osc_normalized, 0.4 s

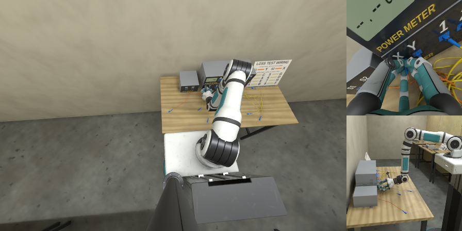R 656 -175 55, 94 -5 -34, -34 -2 -94, 8, tips 0 -10 147, 9 -1 145, 8 11 149, -8 10 149, -6 -2 144. Base. Camera 3 181 950, 41 -3 -91, -8 -100 0

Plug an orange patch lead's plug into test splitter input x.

[-0.002, 0.000, 0.002, 0.000, 0.000, 0.000, 0.71, 0.000, -0.064, 0.001, 0.095, -0.020, 0.031, 0.046, 0.064, 0.015, -0.038, 0.057, 0.021, -0.091, -0.022, 0.042, 0.000, 0.000, 0.000]
